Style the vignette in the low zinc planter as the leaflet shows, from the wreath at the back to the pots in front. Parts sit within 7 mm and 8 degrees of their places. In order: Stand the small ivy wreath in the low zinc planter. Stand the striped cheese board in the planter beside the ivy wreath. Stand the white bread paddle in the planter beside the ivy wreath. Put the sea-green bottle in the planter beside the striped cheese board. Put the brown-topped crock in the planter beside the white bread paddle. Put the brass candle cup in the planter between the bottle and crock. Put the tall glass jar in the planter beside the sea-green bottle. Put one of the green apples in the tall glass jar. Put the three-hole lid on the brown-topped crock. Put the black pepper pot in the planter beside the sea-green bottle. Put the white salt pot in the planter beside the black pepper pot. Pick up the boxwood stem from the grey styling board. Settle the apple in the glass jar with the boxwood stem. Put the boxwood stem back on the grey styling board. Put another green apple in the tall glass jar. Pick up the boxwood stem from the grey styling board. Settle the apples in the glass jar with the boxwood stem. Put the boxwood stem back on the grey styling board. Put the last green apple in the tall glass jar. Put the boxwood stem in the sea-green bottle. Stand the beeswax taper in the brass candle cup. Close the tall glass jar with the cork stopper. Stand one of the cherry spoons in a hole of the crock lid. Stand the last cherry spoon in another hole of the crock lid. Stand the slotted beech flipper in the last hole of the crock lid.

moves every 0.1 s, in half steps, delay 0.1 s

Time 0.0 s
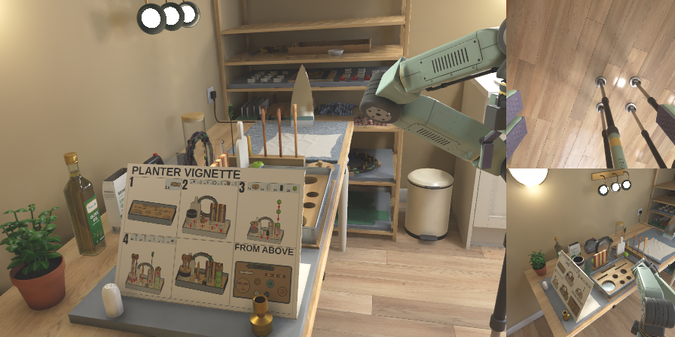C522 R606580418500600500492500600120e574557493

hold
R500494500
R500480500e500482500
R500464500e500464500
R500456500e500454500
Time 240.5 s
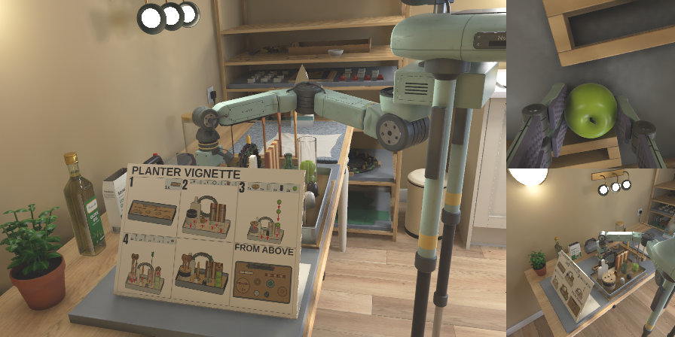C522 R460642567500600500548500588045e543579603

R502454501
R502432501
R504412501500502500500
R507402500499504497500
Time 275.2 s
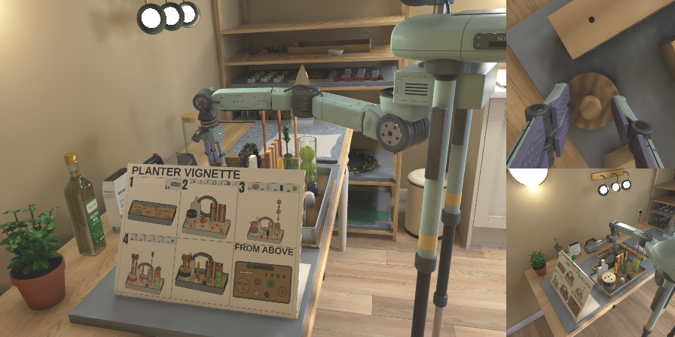C522 R459640630510599510570500428042e541581601

R500500500500500500467
hold
hold
hold
hold
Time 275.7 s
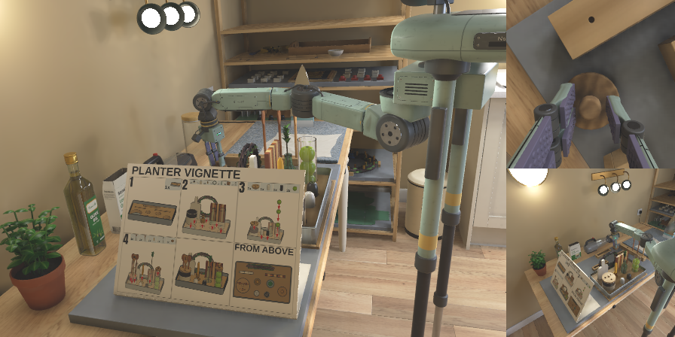C522 R459640630510599510570500428027e541581601

hold
hold
hold
hold
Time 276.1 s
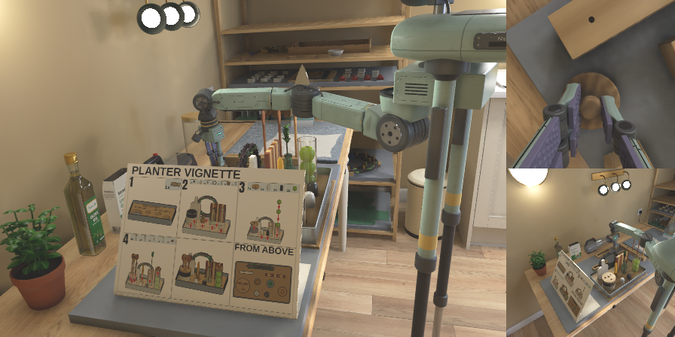C522 R459640630510599510570500428019e541581601

hold
R500490500
R500476500
R500452500
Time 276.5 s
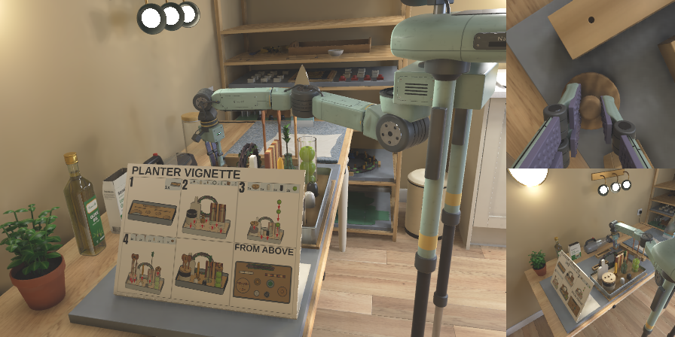C522 R459639630510599510570500428019e541581601

R503432499500498500500
R505412496500496500500
R509398494500496500500
R515394488498494499500
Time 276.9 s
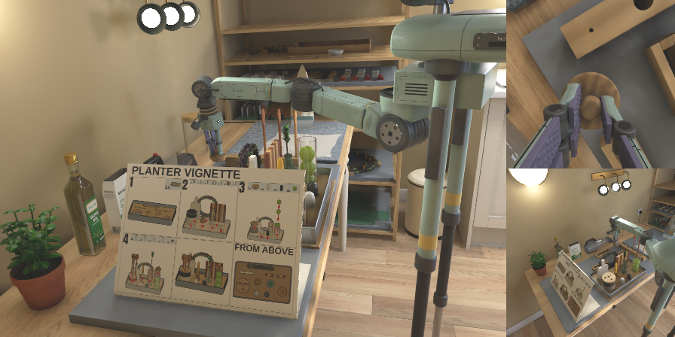C522 R459625629509599510571501429019e541574600

R522398485499494497500
R530404479501494498500
R541408470500492500500
R554420461498492499500
